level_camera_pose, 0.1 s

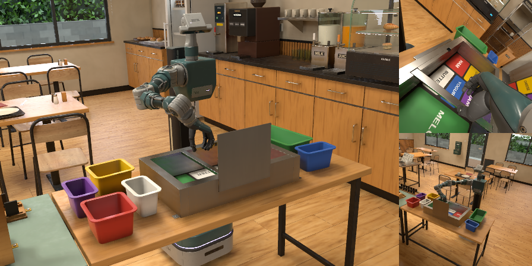R -23 580 1609, -5 100 0, 81 3 58, 32, tips 15 23 125, 21 70 125, 3 70 125, -13 71 122, -28 73 110. Base. Camera 756, -1 31 95, 100 4 0
R494645652495600500581503558032t500500500i500500500m500500500r500500500l500500500 B500500500

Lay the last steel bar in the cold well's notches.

R494645652495600501581503558032r500501500
